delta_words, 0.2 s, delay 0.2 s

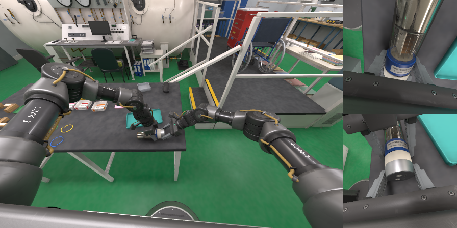R -49 601 409, -77 64 -6, -8 -1 100, 57. L -102 606 404, 21 98 2, -8 0 100, 55. Base. Camera 633, 0 72 69, 100 0 0

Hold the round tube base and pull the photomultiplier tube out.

R right 6 down 1 away 1 tipaway 0 close 10 L left 13 tipaway 0 close 10 B500500500
